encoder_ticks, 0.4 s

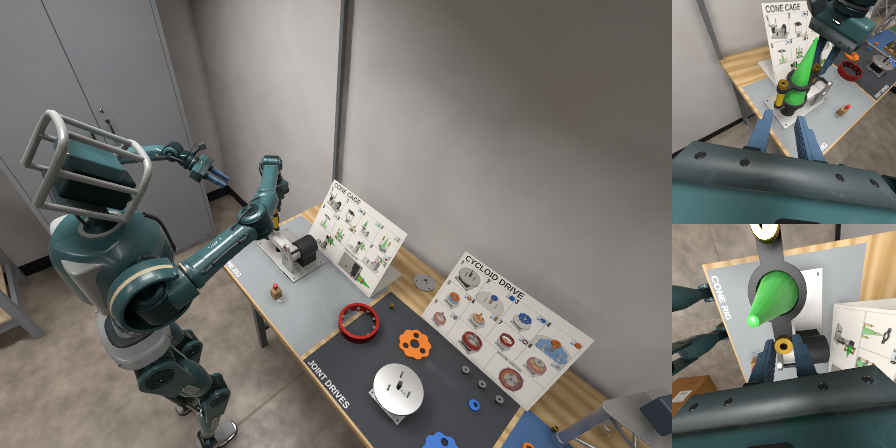R joints 101 -4 -101 49 -73 88 -43, 550 39 243, -2 2 -100, 100 8 -2, 24. L joints 64 85 -58 124 -80 42 -11, 458 246 302, 57 -58 -58, -72 -70 -1, 32. Torso joints 484. Base. Camera 34 -837 1088, 52 53 -67, 75 -66 5
3194,2003,900,2604,1221,3052,1555,24,2774,3020,1386,3462,1141,2521,1922,32,484,0,0,2048

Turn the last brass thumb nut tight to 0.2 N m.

3211,1995,864,2598,1254,3041,2083,14,2774,3020,1386,3461,1141,2521,1921,32,485,0,0,2048
